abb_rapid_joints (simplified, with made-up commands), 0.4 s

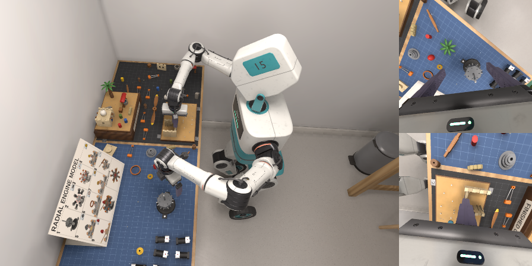R joints 99 36 -98 106 -85 85 -14, 438 -137 82, 1 0 -100, 99 -14 1, 0. L joints 132 38 -133 95 -58 76 -104, 479 241 168, 0 0 -100, -59 81 0, 128. Torso joints 301. Base. Camera 426 681 1314, -8 -52 -85, -100 9 4
T_ROB_R: MoveAbsJ [98.7,36.2,-98.3,105.6,-84.6,84.9,-13.5], v10, fine, tool0;
T_ROB_R: g_MoveTo 0.0;
T_ROB_L: MoveAbsJ [132.5,37.7,-132.6,94.8,-57.8,76.1,-103.6], v10, fine, tool0;
T_ROB_L: g_MoveTo 128.0;
Set_torso [300.8];
Set_base [0.0,0.0,0.0];

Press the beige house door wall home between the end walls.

T_ROB_R: MoveAbsJ [99.3,36.2,-97.7,105.4,-83.5,85.8,-13.7], v20, fine, tool0;
T_ROB_L: MoveAbsJ [132.6,37.7,-132.5,94.7,-57.7,76.4,-103.6], v10, fine, tool0;
Set_torso [299.6];
Set_base [0.0,0.1,0.0];
